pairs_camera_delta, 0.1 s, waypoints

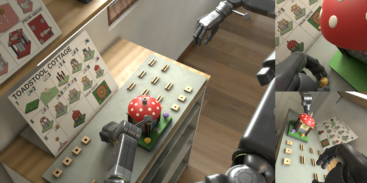R 275 -209 1461, -26 75 61, -80 18 -57, 32, tips 15 24 124, 24 71 125, 7 70 125, -10 41 66, -22 39 59. L -82 193 1320, 0 65 76, 61 60 -52, 18, tips 15 -29 124, 24 -61 125, 6 -62 125, -10 -41 65, -22 -39 59. Base. Camera 2014, 0 -65 -76

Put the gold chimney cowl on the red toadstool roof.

R: position x=+0 y=+0 z=+0 grip=+1 thumb thumb_x=+0 thumb_y=+0 thumb_z=+0 index index_x=+0 index_y=+0 index_z=+0 middle middle_x=+0 middle_y=+0 middle_z=+0 ring ring_x=+0 ring_y=+0 ring_z=+0 little little_x=+1 little_y=+0 little_z=-1 | L: position x=+0 y=-3 z=-4 grip=-15 thumb thumb_x=+1 thumb_y=-7 thumb_z=-1 index index_x=+0 index_y=+1 index_z=+0 middle middle_x=+0 middle_y=+2 middle_z=-1 ring ring_x=+0 ring_y=+0 ring_z=-2 little little_x=+1 little_y=+0 little_z=-1 | base forward=-1 left=+0 turn_left=+0.0
